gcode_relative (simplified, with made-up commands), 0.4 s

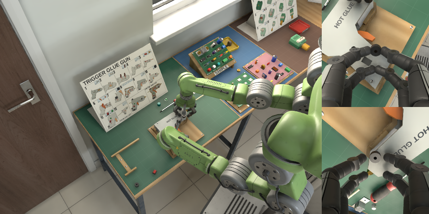R 532 -87 812, 3 -6 -100, 86 51 0, 28, tips 18 -22 147, 18 22 147, -18 22 146, -18 -22 147. L 472 57 815, 14 -51 -85, -97 -25 -1, 14, tips 18 15 146, 18 -15 146, -18 -6 142, -18 6 142. Base. Camera 122 643 2009, 36 -46 -81, -80 -61 0

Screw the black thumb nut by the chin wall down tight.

T1 G91 G1 X7.0 Y12.8 Z0.5 A0.1 B-0.2 C49.0 S28.2
T2 G91 G1 X0.0 Y0.0 Z0.0 A0.0 B0.0 C0.0 S0.0
T2 M100 (middle) 0.0 1.0 -1.0
